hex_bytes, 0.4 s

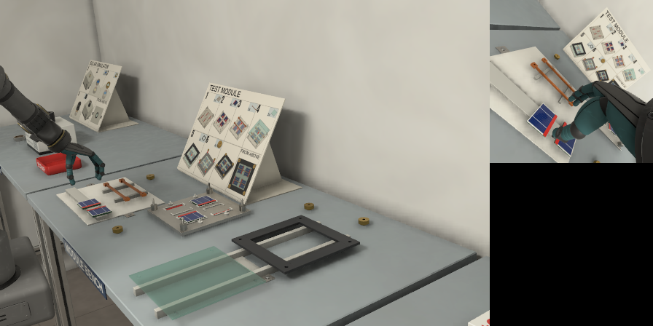R -470 471 1451, 0 100 0, 84 0 54, 57, tips 13 5 105, 18 74 105, 3 74 106. Base. Camera 565, -2 30 95, 100 8 0

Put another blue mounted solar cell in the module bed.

7F78058898008008003677FE7CD800800831803800824800800800800
